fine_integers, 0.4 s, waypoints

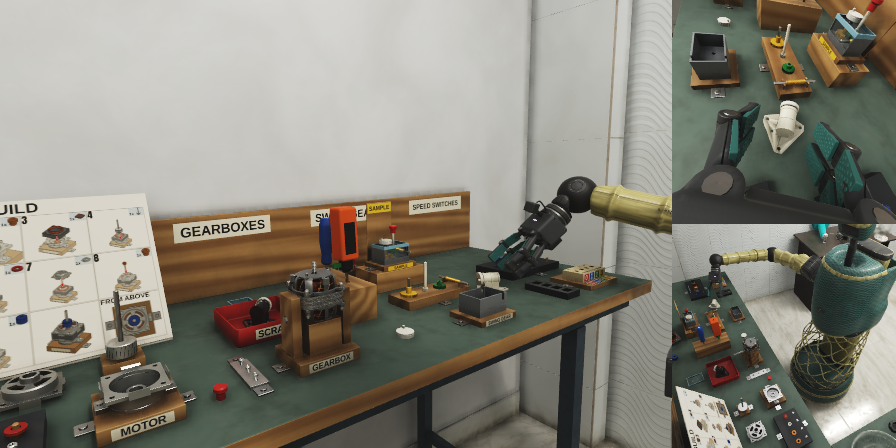R 597 -603 66, 46 57 -68, 78 -63 0, 70. Base. Camera 156 366 315, 72 -68 -14, -69 -72 -3
59712,-60327,6576,-23417,-11222,-10219,7046,0,0,0

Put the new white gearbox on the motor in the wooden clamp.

59745,-60105,6709,-23453,-11243,-10184,7044,3,3,3
